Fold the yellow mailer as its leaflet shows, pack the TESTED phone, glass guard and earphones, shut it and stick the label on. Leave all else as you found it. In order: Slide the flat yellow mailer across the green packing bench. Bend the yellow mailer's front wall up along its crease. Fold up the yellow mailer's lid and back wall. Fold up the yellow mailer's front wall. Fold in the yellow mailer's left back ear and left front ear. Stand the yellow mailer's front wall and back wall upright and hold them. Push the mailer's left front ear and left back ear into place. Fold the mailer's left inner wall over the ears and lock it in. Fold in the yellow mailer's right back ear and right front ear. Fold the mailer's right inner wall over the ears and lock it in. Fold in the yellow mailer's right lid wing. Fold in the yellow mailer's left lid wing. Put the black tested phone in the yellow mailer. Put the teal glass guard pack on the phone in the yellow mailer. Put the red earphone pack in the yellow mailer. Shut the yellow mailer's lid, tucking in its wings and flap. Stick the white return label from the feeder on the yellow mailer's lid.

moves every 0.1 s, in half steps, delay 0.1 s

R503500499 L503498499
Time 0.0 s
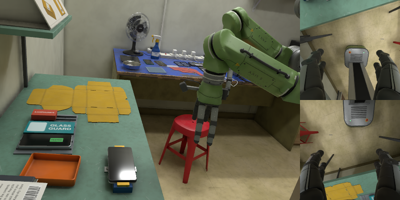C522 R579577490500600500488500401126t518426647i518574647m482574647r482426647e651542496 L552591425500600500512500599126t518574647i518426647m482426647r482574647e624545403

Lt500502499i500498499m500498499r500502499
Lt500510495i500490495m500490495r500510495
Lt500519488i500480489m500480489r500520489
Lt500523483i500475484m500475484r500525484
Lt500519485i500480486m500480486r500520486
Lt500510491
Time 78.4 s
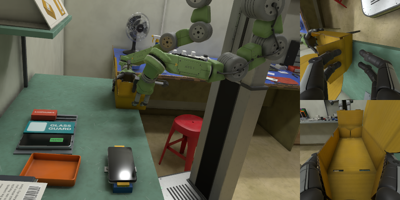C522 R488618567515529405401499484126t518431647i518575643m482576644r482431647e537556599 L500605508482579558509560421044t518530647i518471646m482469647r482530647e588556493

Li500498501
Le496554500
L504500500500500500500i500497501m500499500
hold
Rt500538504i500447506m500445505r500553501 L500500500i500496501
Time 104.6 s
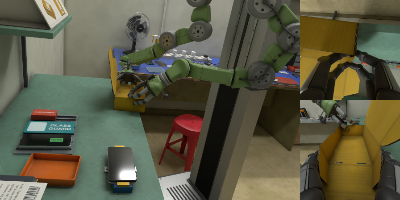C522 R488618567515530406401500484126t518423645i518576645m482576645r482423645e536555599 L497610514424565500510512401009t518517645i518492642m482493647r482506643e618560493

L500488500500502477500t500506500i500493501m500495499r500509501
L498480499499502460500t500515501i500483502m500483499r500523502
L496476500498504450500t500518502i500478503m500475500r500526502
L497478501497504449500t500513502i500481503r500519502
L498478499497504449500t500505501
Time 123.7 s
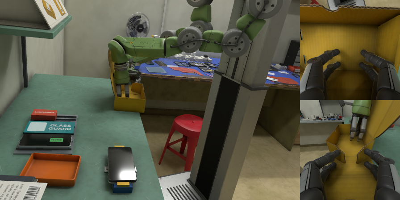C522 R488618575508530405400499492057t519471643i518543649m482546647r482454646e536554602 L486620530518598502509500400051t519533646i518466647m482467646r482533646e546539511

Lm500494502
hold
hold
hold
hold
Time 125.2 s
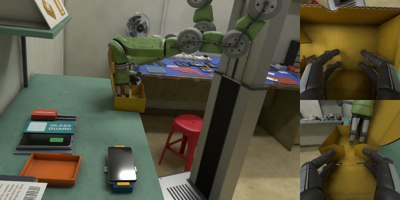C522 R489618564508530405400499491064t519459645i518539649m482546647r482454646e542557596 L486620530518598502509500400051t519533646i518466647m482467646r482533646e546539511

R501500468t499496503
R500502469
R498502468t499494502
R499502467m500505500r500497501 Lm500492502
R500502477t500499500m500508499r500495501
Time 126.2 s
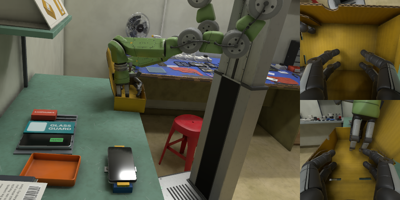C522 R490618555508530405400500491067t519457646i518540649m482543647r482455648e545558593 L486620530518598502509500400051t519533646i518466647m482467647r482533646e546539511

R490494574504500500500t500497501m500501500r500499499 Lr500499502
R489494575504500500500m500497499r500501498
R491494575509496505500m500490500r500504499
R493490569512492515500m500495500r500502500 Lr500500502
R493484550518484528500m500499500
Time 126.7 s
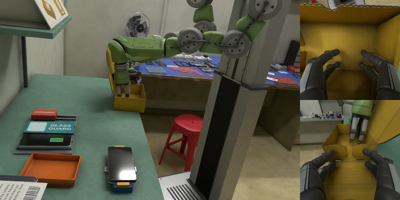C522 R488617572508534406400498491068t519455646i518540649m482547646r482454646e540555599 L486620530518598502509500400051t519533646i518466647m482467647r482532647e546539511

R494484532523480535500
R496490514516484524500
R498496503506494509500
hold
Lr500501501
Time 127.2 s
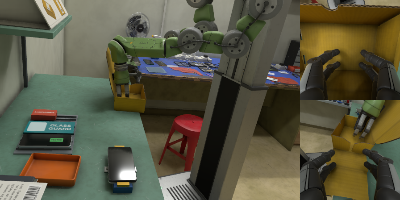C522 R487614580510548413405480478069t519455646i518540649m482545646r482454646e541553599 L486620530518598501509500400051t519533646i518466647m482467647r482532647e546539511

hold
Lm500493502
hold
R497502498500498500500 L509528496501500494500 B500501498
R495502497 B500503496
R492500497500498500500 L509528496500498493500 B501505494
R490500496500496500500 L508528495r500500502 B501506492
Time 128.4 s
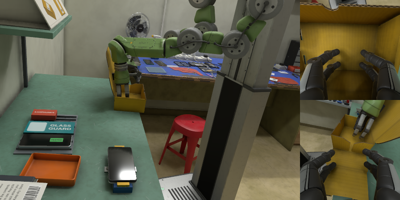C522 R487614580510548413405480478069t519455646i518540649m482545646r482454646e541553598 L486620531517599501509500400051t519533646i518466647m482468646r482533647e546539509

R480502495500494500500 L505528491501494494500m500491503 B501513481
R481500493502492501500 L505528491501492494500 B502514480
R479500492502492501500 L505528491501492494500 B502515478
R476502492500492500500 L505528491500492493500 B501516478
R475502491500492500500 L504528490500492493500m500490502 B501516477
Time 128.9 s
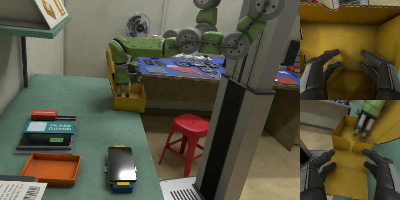C522 R487614580510548413405480478069t519455646i518540649m482545646r482454646e540552598 L486620531517599502509500400051t519533646i518466647m482468647r482534647e544538504

R476500492500490500500 L506528490501492494500 B502516476
R476500492500490500500 L506528490501490494500m500489502r500499501 B502516476
R475502494500490500500 L505528491500490493500r500498501 B502517476
R475502494500490500500 L504528490501492494500 B502517475
R476500492500492500500 L504528490501492494500m500488502 B502517475
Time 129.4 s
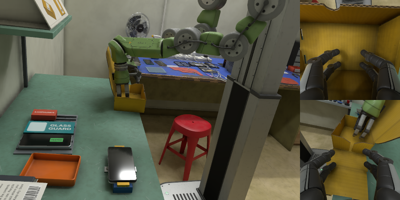C522 R487614581511548413405480477069t519455646i518540649m482545646r482454646e538551597 L486620531517598501509500400051t519533646i518466647m482469647r482534647e542538500

R475500491503492499500 L504528490501492494500r500497501 B501517476
R475500494503492499500 L505528491501492494500m500487502 B501516477
R477500495500492500500 L505528491501492494500 B502515478
R478502494500492500500 L507528493501492494500m500487502 B502515478
R480502495500492500500 L504528493501494494500m500486502r500496501 B501515479
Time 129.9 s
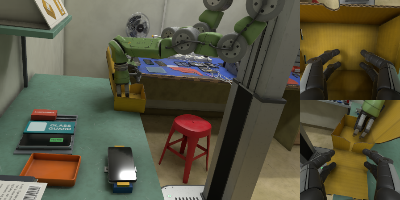C522 R487614581510548413405480478069t519455646i518540649m482545646r482454646e537549597 L486620531517598502509500400051t519533646i518466647m482469646r482534647e540538497

R480500495500492500500 L504528493501494494500 B501513481
R482500496500494500500 L506526494501494494500m500485502r500495501 B501512483
R483502497500494500500 L506526494501496494500m500485502 B501511484
R485502498500494500500 L508526495501496494500m500485502r500495501 B501510485
R487500499502496501500 L508526495501496494500m500484502 B501509487
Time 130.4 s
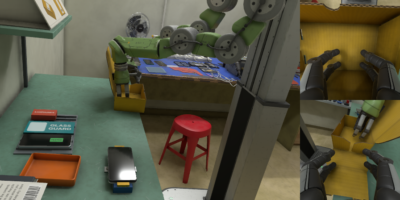C522 R487614581510548413405480478069t519455646i518540649m482545646r482454646e535547596 L486620531517598501509500400051t519533646i518466647m482468646r482534646e538538493

R489502498502496501500 B501508489
R492502497500496500500 L508526498501498494500r500494501 B501506491
R492500497 L508526498m500483502 B500504493
L508526498501500494500 B500503495
Lr500493501
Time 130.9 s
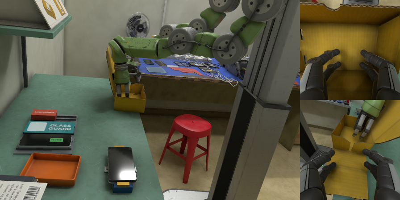C522 R487614581510548413405480478069t519455646i518540649m482545646r482454646e535546596 L486620531518598501509500400051t519533646i518466647m482468646r482534647e537537492

Lm500482502
R497502501
Lr500493501
Lm500482502
Lm500481502r500492501
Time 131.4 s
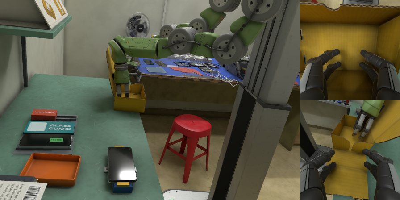C522 R487614581509548413404480478069t519455646i518540649m482545646r482454646e535546596 L486620531517598501509499400051t519533646i518466647m482468646r482534647e537537491

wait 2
R499494506511488521500t500506500i500494498m500494500r500506500e522516480 L500500500500500500500e494510501
R498488511524476541500t500511500m500488500r500511500 Lr500492500
R502484513531470549500t500512500m500487500r500512500 Lr500498499
R507484511530468551500t500506500m500494500r500507500 Lm500499500r500504499e494494501
R514486511529468548500t500509498i500482496m500487498r500514498 Lm500501500r500506500
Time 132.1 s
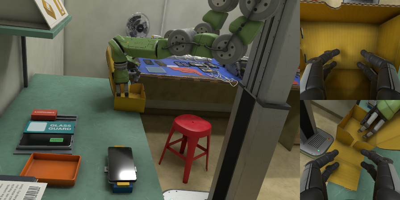C522 R487612585506567426422457454052t519466647i518534647m482534646r482465646e545552587 L485620531517599501510500400051t519533646i518466647m482455648r482528647e538538491

R519490514531468545500t500502500i500497500m500498500r500502500 Lm500504500r500505500
R529494518533466542500t500504499i500495499m500494499r500506499 Lm500507500
R537496520536464541500t500499501i500506501m500502501r500499501 Lm500509499
R542498524537462539500 Lm500511499
R546500524538462538500i500503501 Lm500511499
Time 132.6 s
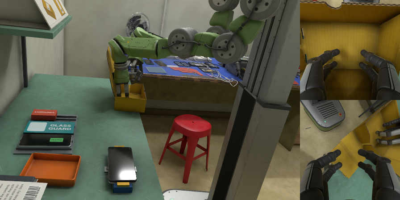C522 R494611591495587451461454420043t519470646i518529646m482530646r482470646e561562576 L485620532517598501509500400051t519533646i518466647m482460647r482533647e538538491

R549500523538464538500 Lm500510499
R549500523538464538500 L502502497m500508499
R551506524538464538500 Lm500506499
R552516523536468541500 Lm500504500
R551540517531480549500 Lm500499500
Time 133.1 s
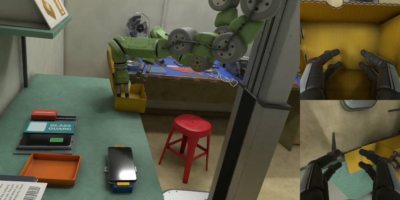C522 R507613598474594479503479402045t519469647i518531647m482530646r482470647e581573563 L485620531517598501509499400051t519533646i518466647m482471646r482533647e538538491

R549562512523490554500 Lm500497501
R530566505514496542500 Lm500496501
R504562500506500525500 Lm500496501r500501500
R480558497502502513500 Lm500496501
R467552496499502509500
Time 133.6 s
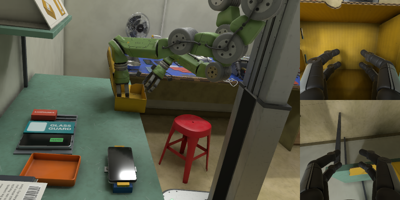C522 R511629600446583487511492401045t519469647i518531647m482530646r482470647e594577549 L485620531517598501509499400051t519533646i518466647m482469646r482533647e538538491

R457540494 Lm500496501
R454522495500500504500
R471490498e491510515
R490458501 Lm500496500
R498438499494498499500
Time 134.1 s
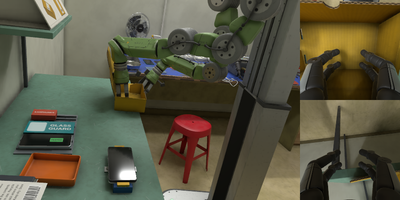C522 R502631599444582487512492401045t519469647i518531647m482530646r482470647e592579552 L485620531517599501509500400051t519533646i518466647m482468646r482533647e538538491

R500430493485496493500
R496428483478492486500 Lm500496501
R491430473473490479500
R488446469473488476500
R487462471474490477500 Li500501500
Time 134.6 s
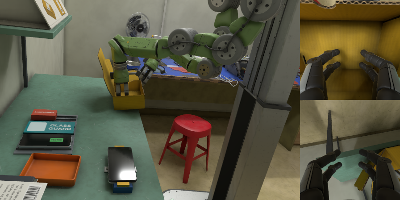C522 R501616595454584470515474405045t519469647i518531647m482530646r482470647e585577559 L485620531517599501510500400051t519533646i518467647m482467646r482533646e538538491

R487470471475490480500m500501501
R485472467476490478500
R475470454475488468500 Lm500496502
R460468440473486460500 Lr500500501
R450474436478486460500m500501500
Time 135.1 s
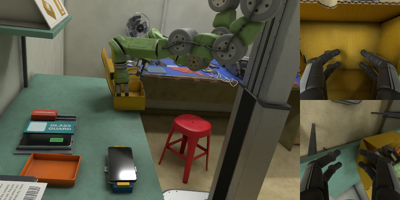C522 R495607583483582445514447416045t519469647i518530647m482530647r482470647e568569572 L485620531517599501509500400050t519533646i518467647m482466647r482533647e538538491

R451482439483488466500 Lm500497501
R470490461491494480500e450460512 Lr500499500e496502502
R492494483m500500499 Lr500499499
R505498496498500499500
R506500499i500502500
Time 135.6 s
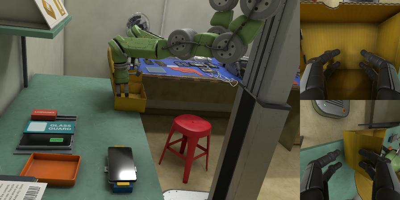C522 R489605574499579438509439422044t519469647i518529647m482531647r482470647e557560575 L485620531517599501509500400050t519533646i518467647m482466647r482532646e538539491

hold
Lm500498500r500501500
Ri500503500 L504502498
L509502494499500497500
R501498494 L512504488500500496500
R504496482497496493500e498502499 L512516488501500494500e497512498
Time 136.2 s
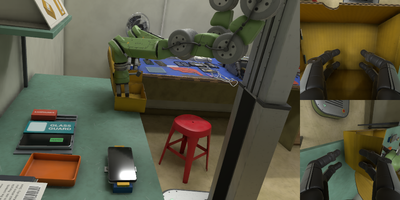C522 R489605574500578438509438422045t519469647i518531646m482531646r482470647e557560575 L486620531518598501509500400050t519533646i518467647m482465647r482533646e538539491

R506498468496494488500 L510528492500500493500m500500501e492522502
R504506463497496489500 L510528495m500501501r500500501
R503514462 L510528495
R501524463498500499500i500504501m500502501 Lm500501502
R502528471 Lm500501502
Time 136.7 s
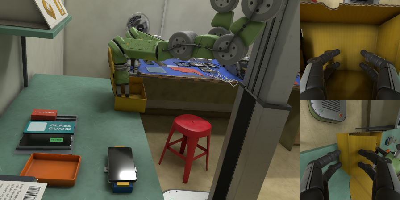C522 R490606567506577436507436423044t519469647i518529646m482528646r482470647e555561574 L486620531519598502509500400050t519533646i518467647m482465646r482534645e538541490

R501530479502500501500i500503501m500503501 L510528492r500498502
R500530488504500500500i500499500m500503501 Lm500502502
R498528496507500500500m500502501 Lr500498503
R498526499512500500500i500498500m500501501 Lm500503502r500498503
R499516494516500501500i500498500 Lm500503502
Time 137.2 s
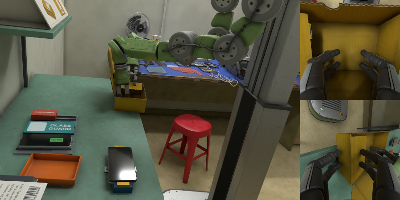C522 R491614564506580440508439421047t519469647i518532647m482532647r482470647e557567571 L486620531518598502509500400050t519533646i518467647m482465646r482534646e538541491

R499508490521500501500i500497500 Lm500503502
R500506488524500503500m500499500 Lm500503502r500497502
R500504488524500503500m500498500
R499504490525500501500i500497500 Lm500503502
R498506492525500501500i500497500m500497500
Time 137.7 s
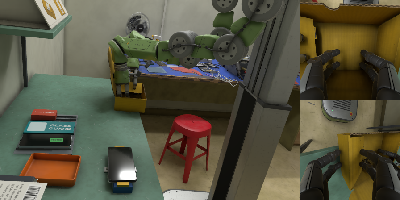C522 R491615562504590457509456410046t519469647i518531647m482532647r482470647e561569567 L486620531518598502509500400050t519533646i518467647m482466647r482534647e538541491

R498506492524500503500i500497500 Lm500504501
R500506493525500501500
R499508494529500502500m500498500 Lm500504501r500497501
R499508494529500502500
R499506494520500503500m500498499 Lm500505500
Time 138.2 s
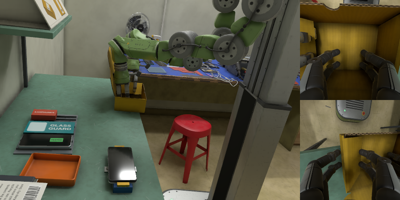C522 R491617561502598479510479403044t519469647i518530647m482530647r482470647e564570562 L486620531518598502509500400050t519533646i518467647m482466647r482534647e538541491

Re508472495 Lr500496501
hold
hold
R499504502503502499500t500505500r500505500 Lm500506500
R502506501504502500500i500500501m500500501
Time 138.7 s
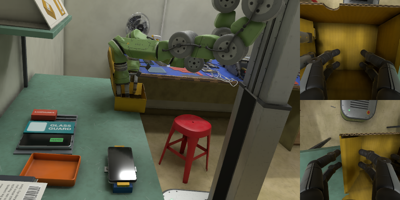C522 R491617561501598483510483402044t519470647i518529647m482530646r482470647e564571562 L486620531518598502509500400050t519533646i518467647m482466647r482534647e538541491

R502508504507502500500t500505500i500500501r500505500 Lm500507500r500496501
R500508504509500501500t500505499i500490498m500491498r500508498
R498508503509500501500t500519493i500469488m500469489r500527490
R498508503509500501500i500470489m500470489r500526490
R498506503509500501500t500519493i500475491m500475491r500527489
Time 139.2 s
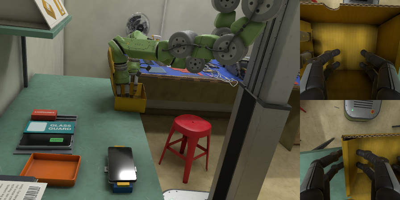C522 R492619562501599490509490401021t519480645i518517643m482517643r482480645e566572561 L486620531518598502509500400050t519533646i518467647m482466646r482534647e538541491

R497504501509500501500t500518494i500484495m500484495r500526489 Lm500507501r500495501
R496504502512500500500t500518493i500482494m500483494r500527488
R498506503512500500500t500518493i500480493m500481493r500527488 Lm500508501
R497508505509500501500t500518491i500478491m500479491r500528486 Lr500495501
R497508508t500519491i500477491m500477491r500529485 Lr500495501
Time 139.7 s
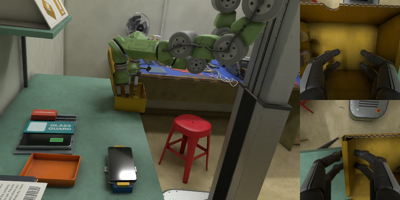C522 R491619563500600498509498400017t519483645i518516643m482516643r482483645e566572560 L486620531518598502509500400050t519533646i518467647m482465647r482533647e538541491

R497508508506500499500t499520490i500476490m500476490r500530484 Lm500509500
Ri500475489m500475489r500531483
Rt500521489i500474488m500474488r500532481 Lm500510499
R497508508503500499500t500522489i500473488m500473488r500533481 Lm500511499
hold
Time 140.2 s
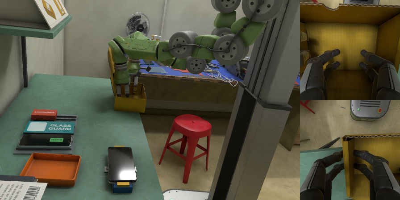C522 R491619564500600499509499400009t519487644i518511641m482512641r482487644e566572560 L486620531518598502509500400050t519533646i518467647m482465647r482533647e538541491

Rt500517490i500481491r500528482
Rt500517490i500479490m500479490r500528482
Rt500518490i500478489m500478489r500529481 Lm500510500
Rt500519489i500477489m500477488r500530480 Lr500493500
Rt500519488i500476487m500476487r500531478
Rt500519489i500477489m500477488r500530480
Rt500513492i500484493m500484493r500524485
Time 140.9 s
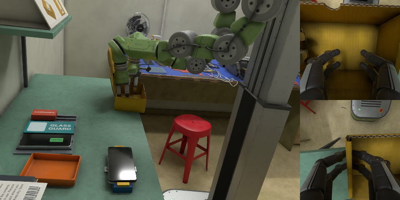C522 R491620564500600500509500400003t519490642i518509641m482509641r482490643e566572560 L486620531518598502509500400050t519533646i518467647m482467646r482534646e538541491

Rt500508496i500492498m500492498r500517491 Lr500492501
R497506498t500505498i500497501m500497501r500512494
R498510499t500502499i500500502m500500502r500509496
R498514499t500501500i500502502m500502502r500506497
R497516498t500499500i500502501m500502501r500504498 Lr500492501
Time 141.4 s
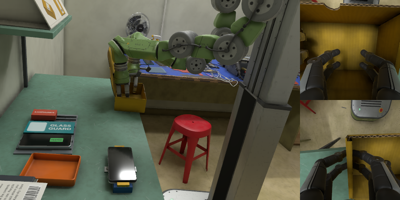C522 R491620565500600500509500400006t519490642i518512644m482512644r482490642e566573560 L486620531518598502509500400050t519533646i518467647m482467647r482534647e538541491

R498512496t500498501i500502500r500502499 Lr500491500
Rt500497501m500501500r500500501
Rt500501501i500494498m500494498r500503501 Lm500510500
hold
Ri500495499m500495499r500504500 Lr500490500
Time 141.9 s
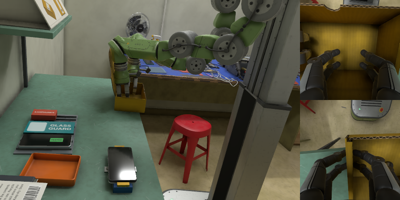C522 R491622564500600500509500400008t519488644i518512644m482512644r482489643e566573560 L486620531518598502509500400050t519533646i518467647m482467647r482534647e538541491

Rm500497499
Ri500498500m500499500r500504499 Lm500511499
R498500499t500501500i500499500r500501500
R499498497t500499500i500501500m500501500r500499500 Lr500490500
R499496497t500498500 Lr500490500
R498492499t500498500i500502500m500502500r500498500
R498476499t500498500i500503500m500503500r500498500 Lm500510500
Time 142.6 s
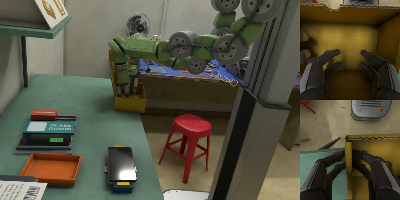C522 R491621564500600500509500400010t519487644i518512644m482512644r482487645e566573560 L486620531518598502510500400050t519533646i518467647m482467646r482534646e538541491

R498458499t500494500i500507500m500507500r500493500 Lr500489500
R498450499t500490501i500511501m500511501r500489501
R498450499t500490502i500511502m500511502r500489502
R498450499t500493502i500508502m500508502
R496452500t500496501i500505501m500505501r500496501
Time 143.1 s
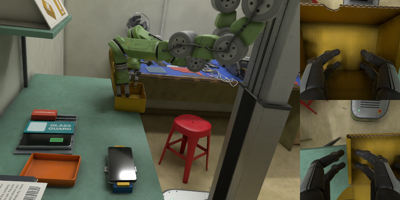C522 R492611564500600500509500400028t519477645i518522645m482522645r482478645e565569560 L486620531518598502510500400050t519533646i518467647m482467646r482534646e538541491

R497472501
Rr500498500 Lm500509500
R498502499
hold
hold
hold
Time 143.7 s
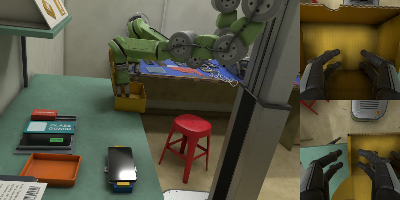C522 R491604564500600500509500400037t519474646i518527646m482527646r482473646e564566560 L486620531518598502510500400050t519533646i518467647m482467646r482534646e538541491

hold
R498502499 Lr500488500
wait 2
R499502502500472500500t500502500i500498500m500498500r500502500e504490500 Le494510501
R498502503500442500500t500504500i500496500m500496500r500504500 Lr500488500
R497502505500430500500
R496502507500428500500t500504500i500496500m500496500r500504500
R494502506500430500500t500504500i500496500m500496500r500504500 Lm500509500
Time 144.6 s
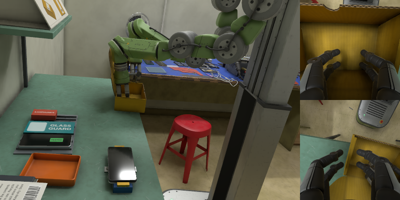C522 R491604565500600500547500412030t519477646i518523646m482523646r482476646e564566561 L486620531518598502510500400050t519533646i518467647m482467646r482533647e538541491

R495502504500430500500t500504500i500496500m500496500r500504500
R497500505500430500500t500504500i500496500m500496500r500504500
R497500505500430500500t500504500i500496500m500496500r500504500
R496502507500430500500t500504500i500496500m500496500r500504500
R497502505501428498500t500504500i500496500m500496500r500504500
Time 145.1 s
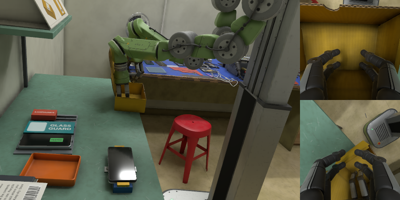C522 R491604567500600500591500458019t519483646i518518646m482518646r482482646e562568561 L486620531518598502510500400050t519533646i518467647m482467647r482533647e538541491

R495500504500428500500t500504500i500496500m500496500r500504500
R495502504500434500500t500504500i500496500m500496500r500504500
R497502505500460500500t500504500i500496500m500496500r500504500
R499502502500486500500t500504500i500496500m500496500r500504500
Rt500504500i500496500m500496500r500504500
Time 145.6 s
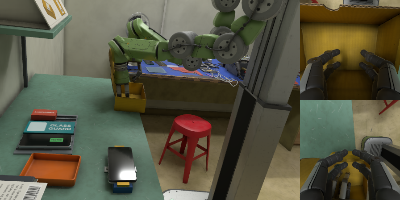C522 R490604568500600500600500508008t519489646i518513646m482513646r482487646e561569561 L486620531518598502510500400050t519533646i518467647m482467647r482533647e538541491

R498502499t500504500i500496500m500496500r500504500
R498510499t500504500i500496500m500496500r500504500
R497518501t500504500i500496500m500496500r500504500
R496522500i500496500m500496500r500505500
R500528500i500496500
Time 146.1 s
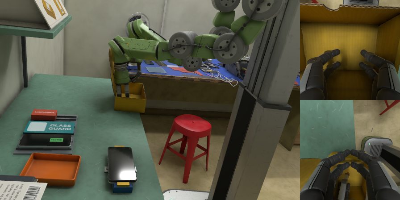C522 R490605568499600500600501509000t519494647i518508647m482508646r482493646e561570562 L486620530518598502510500400050t519533646i518467647m482467647r482533647e538541491

R500534500t500501499i500498499m500500501r500500501 Lm500509500
R502542501t500504498i500494497m500496499r500503499 L509530496500500493500r500490499
R502548501i500494497 L509530496
R504550500m500495500
R504550500 Lr500494500
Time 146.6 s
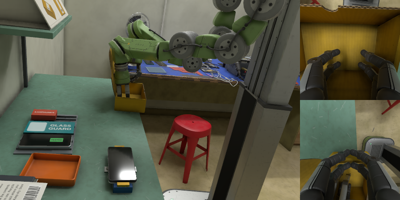C522 R489606568497600499600503509000t519495646i518507647m482507643r482495643e561571562 L486620530518598502510501400050t519533646i518467647m482468646r482529646e538541490

Lr500496500
R492506502500500500500m500496502 L492506502498500499500m500507500r500497501
Rt500502499i500497499m500498503r500500503 Lr500498501
Rt500499499i500500499m500500502r500498502 L494506501499500497500m500505500
Rt500497500i500502500m500502502r500496502 Lm500501500r500502501
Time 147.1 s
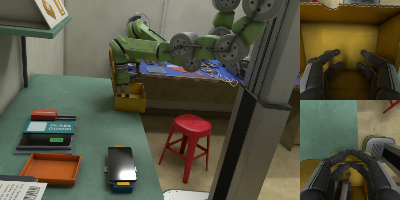C522 R488606568497600497599504509000t519494647i518507647m482507645r482495645e561571562 L485620531517599502510500400050t519533646i518467647m482473646r482526646e538541490

Rm500502502r500495502 Lm500499500r500503501
R503506502501502498500t500495500i500504500m500506502r500492502 Li500499500m500497500r500505501
R501484510499514494500t500491500i500509500m500513503r500485502 L506512499500500496500m500496501r500507501
R499464521494530491500t500486500i500514500m500521503r500477502 L507518497500502496500m500495501r500508501
R497464528489542491500t500483500i500517500m500521500r500479500 L510524495500502493500m500493501r500509501e494516501
